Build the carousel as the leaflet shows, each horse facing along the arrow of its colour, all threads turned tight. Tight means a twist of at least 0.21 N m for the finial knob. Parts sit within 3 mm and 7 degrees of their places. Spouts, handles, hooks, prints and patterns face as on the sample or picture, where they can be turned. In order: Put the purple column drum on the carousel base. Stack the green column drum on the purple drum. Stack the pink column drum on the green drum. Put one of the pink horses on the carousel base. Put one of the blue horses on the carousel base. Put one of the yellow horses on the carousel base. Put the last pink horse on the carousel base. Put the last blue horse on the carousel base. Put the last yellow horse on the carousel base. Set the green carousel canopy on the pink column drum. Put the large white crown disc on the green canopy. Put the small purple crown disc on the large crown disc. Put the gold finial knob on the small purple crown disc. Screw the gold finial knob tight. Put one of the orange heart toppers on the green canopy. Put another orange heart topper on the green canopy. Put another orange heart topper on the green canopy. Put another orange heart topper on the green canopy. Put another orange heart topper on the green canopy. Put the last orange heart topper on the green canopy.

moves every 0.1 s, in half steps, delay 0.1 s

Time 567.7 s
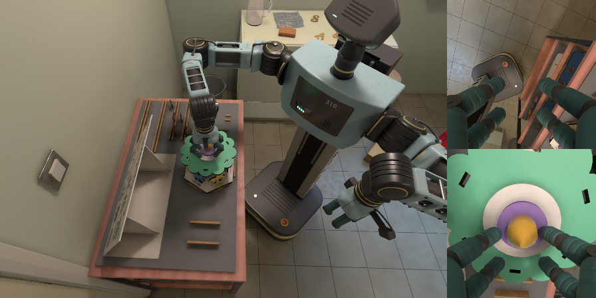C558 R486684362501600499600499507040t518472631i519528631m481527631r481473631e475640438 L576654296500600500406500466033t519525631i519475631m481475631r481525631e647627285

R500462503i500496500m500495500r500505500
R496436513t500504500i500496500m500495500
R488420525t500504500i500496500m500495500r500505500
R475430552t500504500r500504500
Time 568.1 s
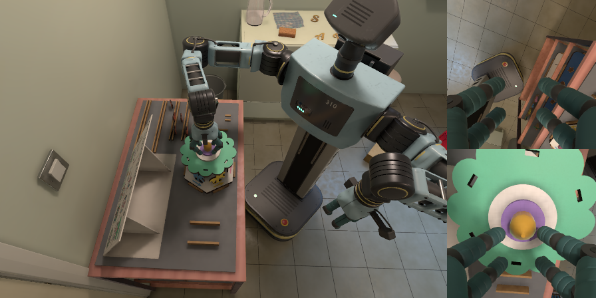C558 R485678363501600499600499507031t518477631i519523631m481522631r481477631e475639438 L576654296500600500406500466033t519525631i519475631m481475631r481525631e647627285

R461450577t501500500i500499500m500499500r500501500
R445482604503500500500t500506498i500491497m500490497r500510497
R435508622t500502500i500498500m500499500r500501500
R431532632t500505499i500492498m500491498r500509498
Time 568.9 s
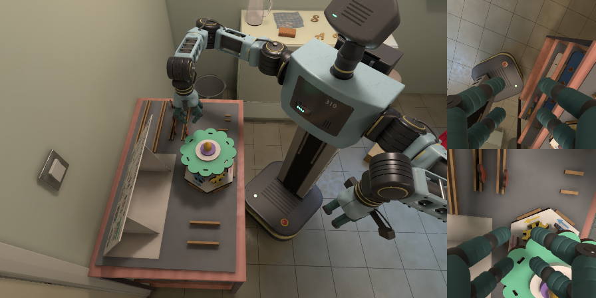C558 R467678397501600499600499508020t518481631i519517630m481517630r481483630e484640467 L576654296500600500406500466033t519525631i519475631m481475631r481525631e647627285

R425568643
R423568645504498501500
R423568645e556500554
R423566645e549502544
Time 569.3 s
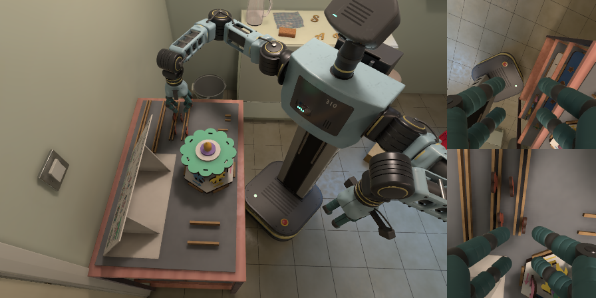C558 R454689420501600499600499509021t518481631i519518631m481518631r481481631e496640482 L576654296500600500406500466033t519525631i519475631m481475631r481525631e647627285

R428566643e538502533
R431562635e528502523
R436558624
R449546600
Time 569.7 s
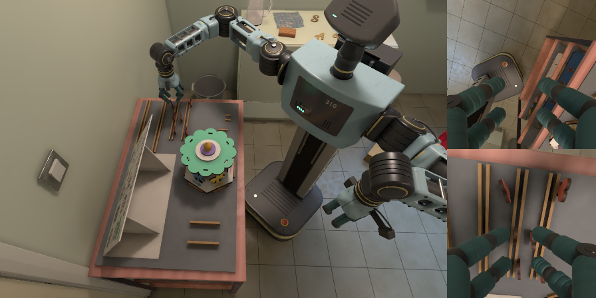C558 R442699442501600500600499509021t518481631i519518631m481518631r481481631e503640488 L576654296500600500406500466033t519525631i519475631m481475631r481525631e647627285

R464534572
R480520542
hold
R499502507500498503500
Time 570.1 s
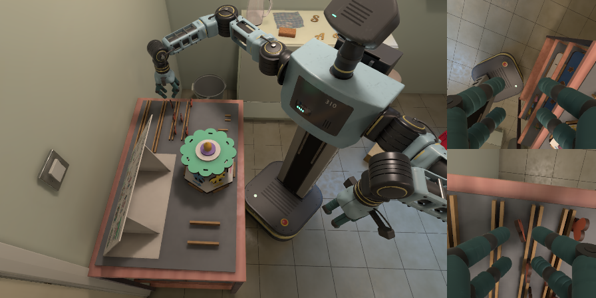C558 R436705454501600500600499509021t518481631i519518631m481518631r481481631e504640489 L576654296500600500406500466033t519525631i519475631m481475631r481525631e647627285

hold
hold
hold
R504504493500492500500
R506510486500480500500
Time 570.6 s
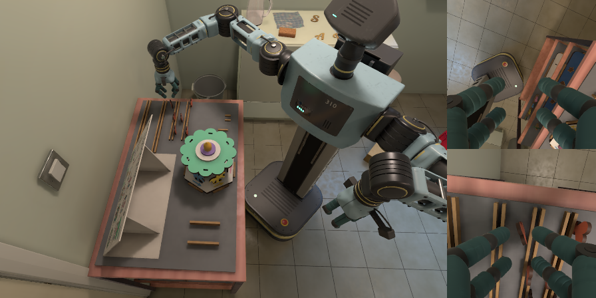C558 R436705454500600500599500510021t518481631i519518631m481518631r481481631e504640489 L576654296500600500406500466033t519525631i519475631m481475631r481525631e647627285

R510522473500462500500
R515532466500450500500
R513550470500454500500
R510560479500468500500
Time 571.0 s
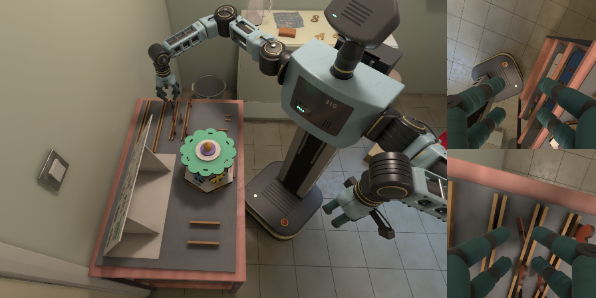C558 R437708451500600500596500527021t518481631i519518631m481518631r481481631e503640488 L576654296500600500406500466033t519525631i519475631m481475631r481525631e647627285

R507560490
R504548496
R504530501
hold
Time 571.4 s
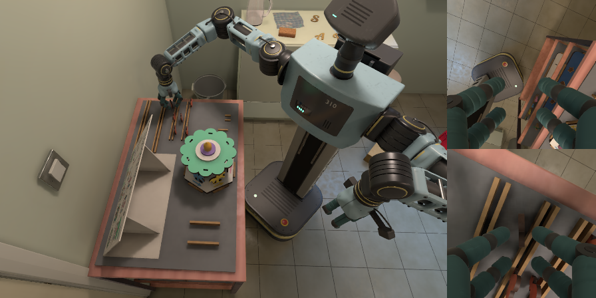C558 R438718448500600501592499540021t518481631i519518631m481518631r481481631e501641487 L576654296500600500406500466033t519525631i519475631m481475631r481525631e647627285

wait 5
R501498499
hold
hold
hold
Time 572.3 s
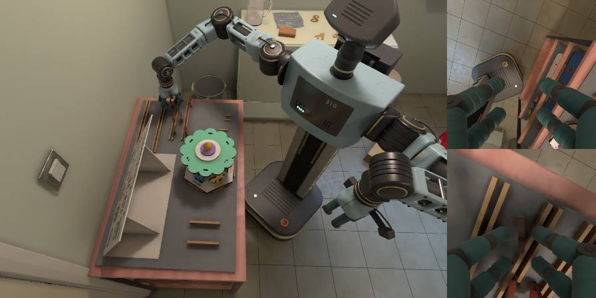C558 R438720448500600500592500540021t518481631i519518631m481518631r481481631e500641486 L576654296500600500406500466033t519525631i519475631m481475631r481525631e647627285

Rt500504500i500496500m500496500r500504500
R503500500
Rt500504500m500496500r500505500
Rt500504500i500496500m500496500r500505500
Rt500504500i500496500m500496500r500504500
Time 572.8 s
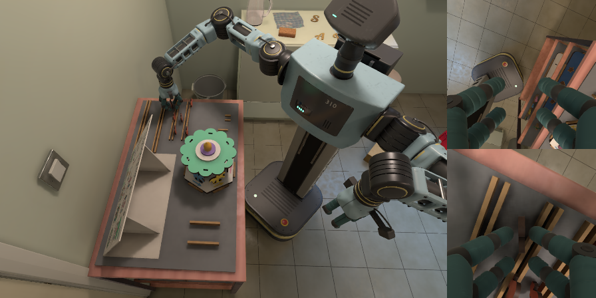C558 R438720448500600500592500540014t518485631i519515631m481515631r481485631e500641486 L576654296500600500406500466033t519525631i519475631m481475631r481525631e647627285

Rt500504500m500496500r500505500
Rt500504500i500496500m500496500r500505500
Rt500504500i500496500m500496500
Rt500504500m500496500r500505500
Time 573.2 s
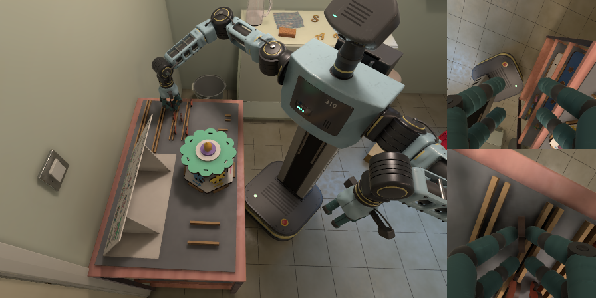C558 R438720448500600500592500540005t518490631i519511631m481510631r481490631e500641486 L576654296500600500406500466033t519525631i519475631m481475631r481525631e647627285

Rt500499500i500501500m500496500r500505500
Rt500499500m500496500
R503496500t500505498i500492497m500493497r500507497
R503480500t500516493i500477489m500480488r500520488
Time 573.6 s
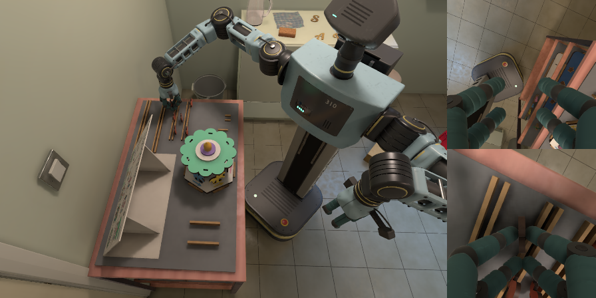C558 R438720448500600500592500540005t518490631i519511631m481508631r481494631e500641486 L576654296500600500406500466033t519525631i519475631m481475631r481525631e647627285

R506458497500498500500t500524486i500466478m500469477r500531476
R520438480500492500500t500524485i500465475m500467475r500533474
R537424461499482499500
R562420434494470497500t500523486e515500513
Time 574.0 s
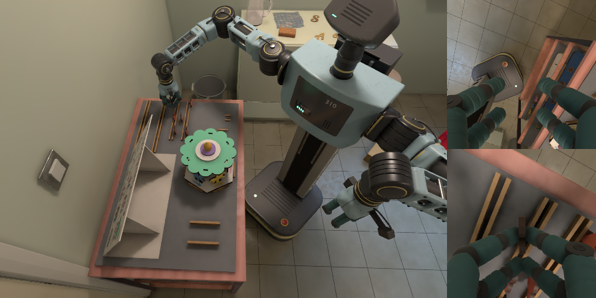C558 R440713447500600500591500542000t518493630i519508630m481505630r481496630e501640487 L576654296500600500406500466033t519525631i519475631m481475631r481525631e647627285

R582420412492458494500e510506510
R596422395490448493500
R603422385490438490500
R606422382490434487500
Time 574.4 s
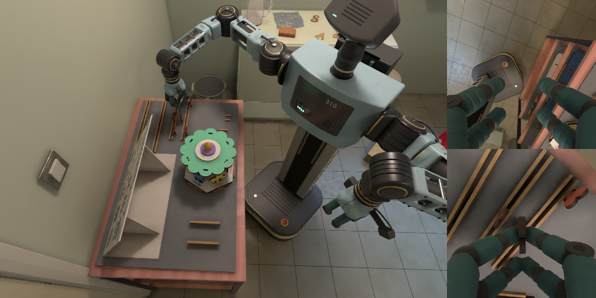C558 R452701432502600497579500562000t518493630i519508630m481505630r481496630e504640489 L576654296500600500406500466033t519525631i519475631m481475631r481525631e647627285

R609422382490430487500
R609422382492430486500
R609422382492430486500
R609428382493432484500
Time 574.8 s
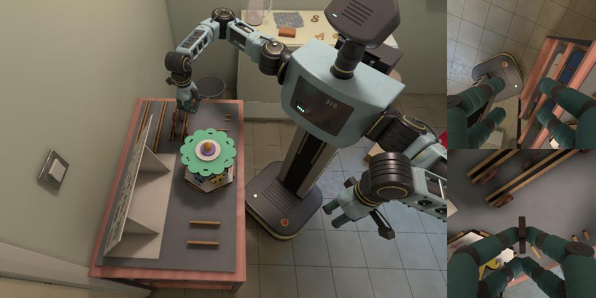C558 R469688413510599495550499586000t518493630i519508630m481505630r481496630e499640485 L576654296500600500406500466033t519525631i519475631m481475631r481525631e647627285

R606434385495436486500
R597454394497444486500
R587476406497454489500
R567504429497468491500e461498432
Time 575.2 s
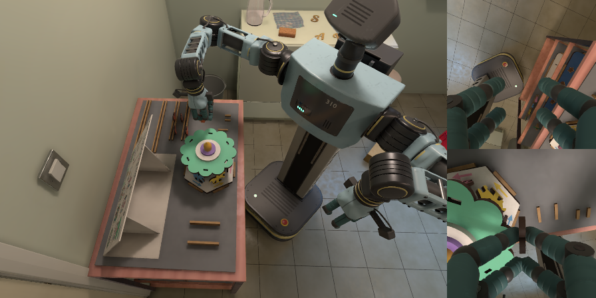C558 R485679395519598498519499598000t518493630i519508630m481505630r481496630e487640472 L576654296500600500406500466033t519525631i519475631m481475631r481525631e647627285

R546524455497480494500
R526524478499490496500
hold
hold
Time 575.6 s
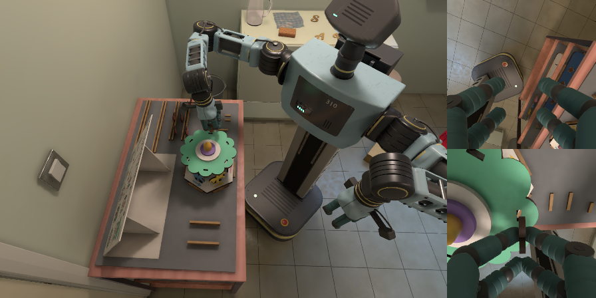C558 R492681388522598500507499600000t518493630i519508630m481505630r481496630e482640464 L576654296500600500406500466033t519525631i519475631m481475631r481525631e647627285

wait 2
R503500500
R504504501
R506508503501500501500
R504508501
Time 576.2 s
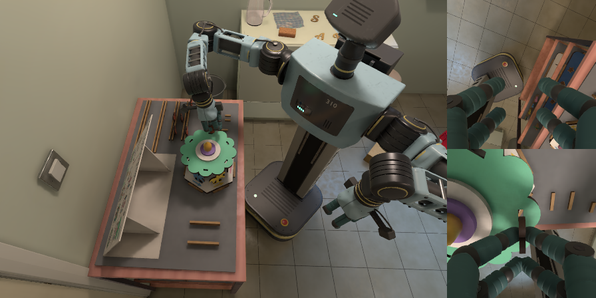C558 R492682387522597499507499600000t518493630i519508630m481505630r481496630e482640463 L576654296500600500406500466033t519525631i519475631m481475631r481525631e647627285

R503508500
R499506499501500501500
R494504497
R490504496
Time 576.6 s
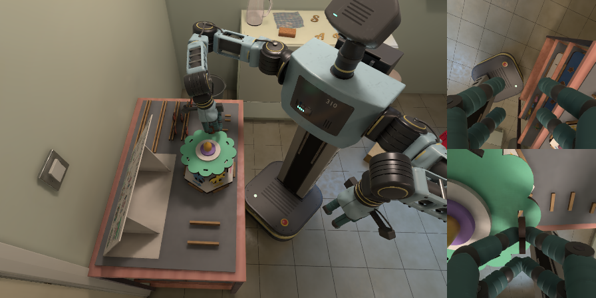C558 R492683387522598500507498600000t518493630i519508630m481505630r481496630e482640463 L576654296500600500406500466033t519525631i519475631m481475631r481525631e647627285

R487502496
R490504496500500506500
R499506499501500516500
R508506500501500527500
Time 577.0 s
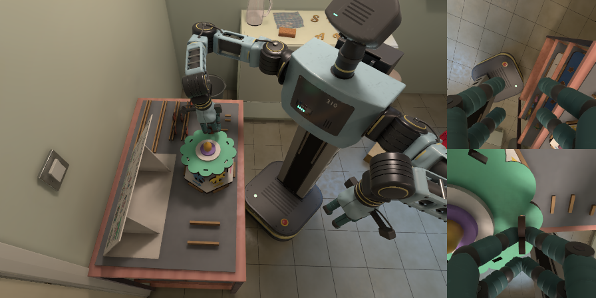C558 R491683386521598501507498600000t518493630i519508630m481505630r481496630e481641462 L576654296500600500406500466033t519525631i519475631m481475631r481525631e647627285

R513508502501500530500
R513510502501500530500
R513512502500500525500
R510516502
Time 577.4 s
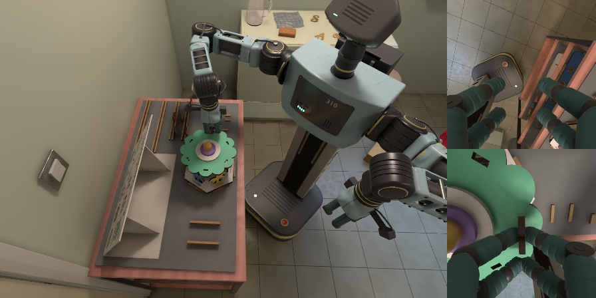C558 R491684387506600502507498600000t518493630i519508630m481505630r481496630e481640461 L576654296500600500406500466033t519525631i519475631m481475631r481525631e647627285

R507518501t500522487i500465475
R500500500500500500500
R501498501
hold
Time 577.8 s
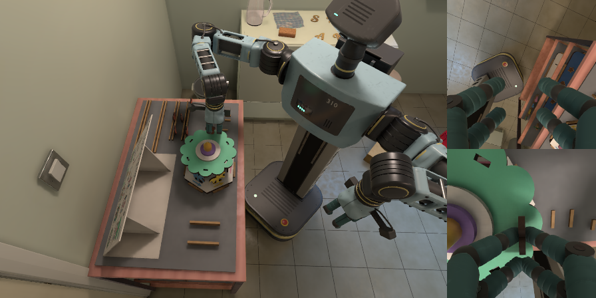C558 R492685387499600502508499600000t518493630i519508630m481505630r481496630e481640461 L577654296500600500406500466033t519525631i519475631m481475631r481525631e647627285

R501500501
R501500501500500500500
hold
hold
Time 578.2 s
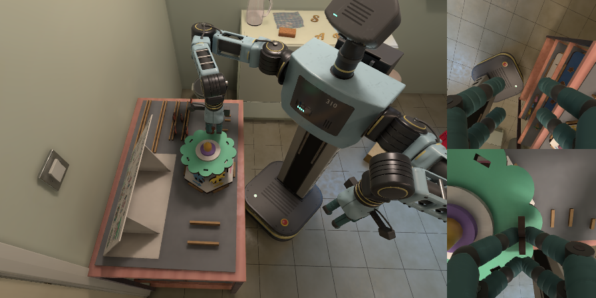C558 R492685387500600502508498600000t518493630i519508630m481505630r481496630e481640461 L576654296500600500406500466033t519525631i519475631m481475631r481525631e647627285

R501496501
R503490503
R503486503499498490500t501523486
R501484504497498477500
R499488504498498469500
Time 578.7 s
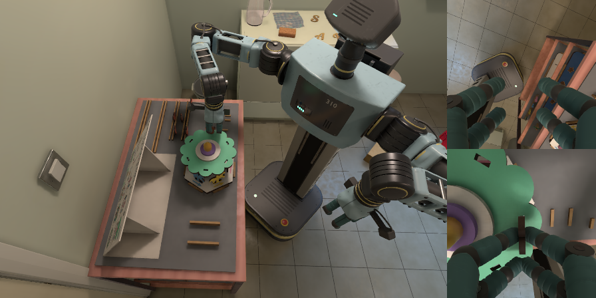C558 R492684387501600502507498600000t518493630i519508630m481505630r481496630e481640461 L576654296500600500406500466033t519525631i519475631m481475631r481525631e647627285

R499492504498500466500
R499494504499500473500
hold
hold
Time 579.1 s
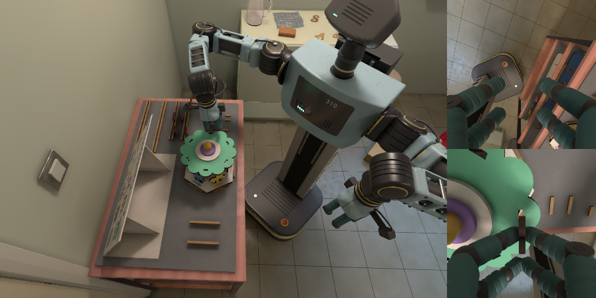C558 R492682387518598501506498600000t519493630i519508630m481505630r481496630e481640462 L576654296500600500406500466033t519525631i519475631m481475631r481525631e647627285

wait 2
R501500501
hold
R501502501
hold
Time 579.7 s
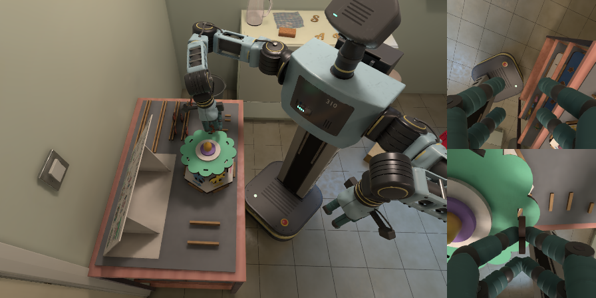C558 R492682387521598501506498600000t519493630i519508630m481505630r481496630e482640462 L576654296500600500406500466033t519525631i519475631m481475631r481525631e647627285

hold
hold
R501502504
R501506504494500503500
R501508504493500504500
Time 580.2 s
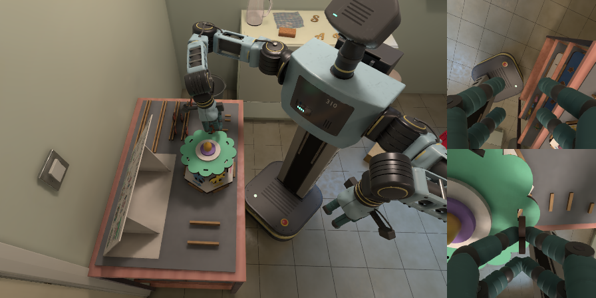C558 R492682387521598501506498600000t519493630i519508630m481505630r481496630e482640463 L576654296500600500406500466033t519525631i519475631m481475631r481525631e647627285

R501508504493500504500
R500508503
R496506499
R493504496
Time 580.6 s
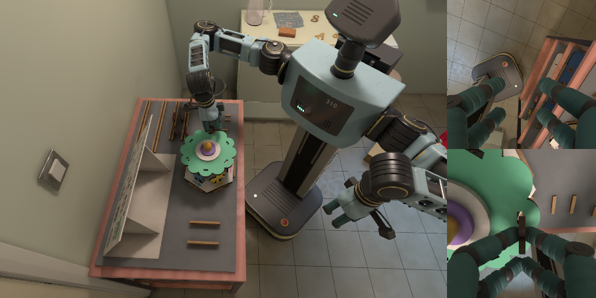C558 R492683388519598497506502600000t519493630i519508630m481505630r481496630e483641465 L576654296500600500406500466033t519525631i519475631m481475631r481525631e647627285

R489504494
R489504494
R493506496500500508500
R501508499500500520500
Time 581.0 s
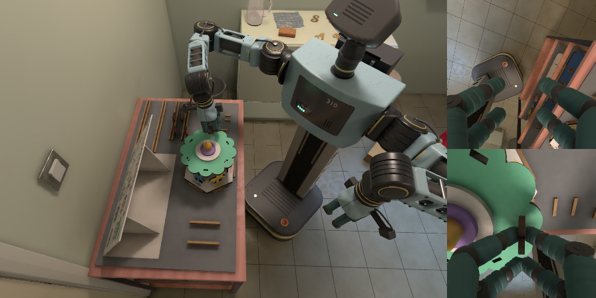C558 R491684387519598497506502600000t519493630i519508630m481505630r481496630e482641464 L576654296500600500406500466033t519525631i519475631m481475631r481525631e647627285

R510508502501500530500
R513510502500500531500
R513512502501500530500
R513514502501500521500
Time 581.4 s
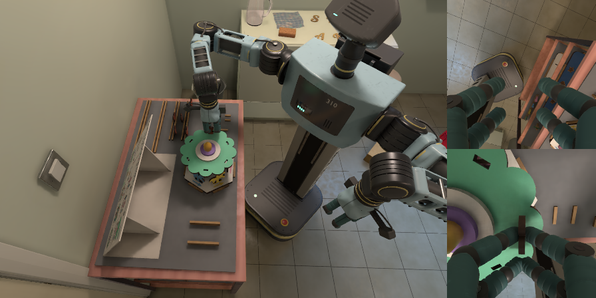C558 R491685387506600498506502600000t519493630i519508630m481505630r481496630e482641464 L576654296500600500406500466033t519525631i519475631m481475631r481525631e647627285

R510516502501500513500t499523486i501466476
R507518501i501466476
Ri501466475
R501498501
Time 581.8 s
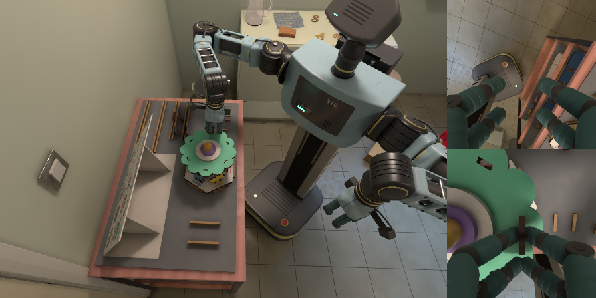C558 R492685387496600498506502600000t519493629i519509630m481505630r481496630e482641463 L576654296500600500406500466033t519525631i519475631m481475631r481525631e647626285

hold
hold
hold
hold
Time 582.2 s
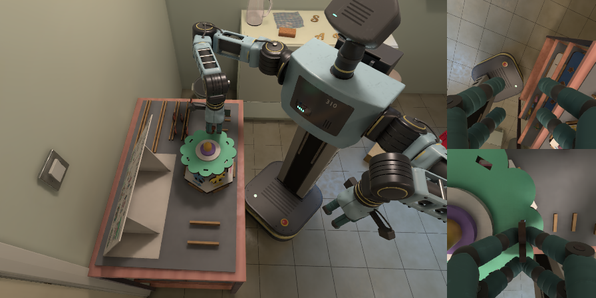C558 R492685387496600498506502600000t518493629i519509630m481505630r481496630e482641463 L576654296500600500406500466033t519525631i519475631m481475631r481525631e647627285

hold
R504502501
R504504501
R504508501
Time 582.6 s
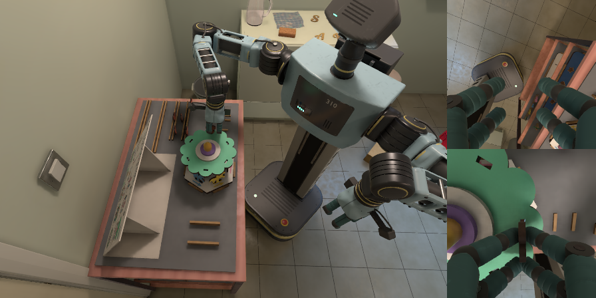C558 R492685387496600498506502600000t518493629i519509630m481505630r481496630e482641463 L576654296500600500406500466033t519525631i519475631m481475631r481525631e647627285

R503510500
R503510500
hold
hold
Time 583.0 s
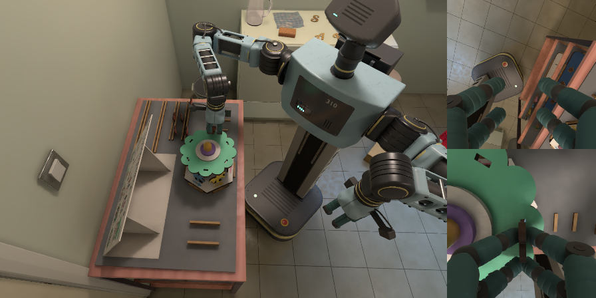C558 R492686387496600498506502600000t518494629i519509630m481505630r481496630e482641463 L576654296500600500406500466033t519525631i519475631m481475631r481525631e647627285

hold
R501498501
R501490501500500500500
R503484500
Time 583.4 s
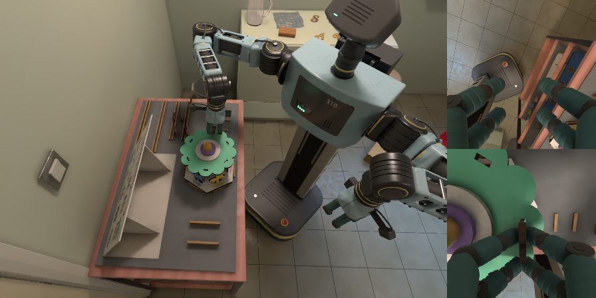C558 R492686387496600498506502600000t518493629i519509630m481505630r481496630e482641462 L576654296500600500406500466033t519525631i519475631m481475631r481525631e647627285

R504478501499500499500
R503478503499500487500
R500480506497500475500
R497486506498500463500
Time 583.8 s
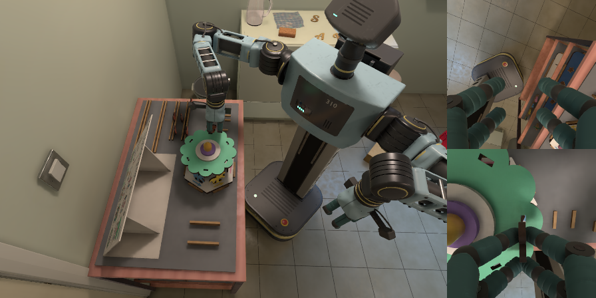C558 R493683387499600498506502600000t518493629i519509630m481505630r481496630e482640462 L576654296500600500406500466033t519525631i519475631m481475631r481525631e647627285

R497490506498500463500
R499494504499500473500
Rt501522486i499465475
R501498501
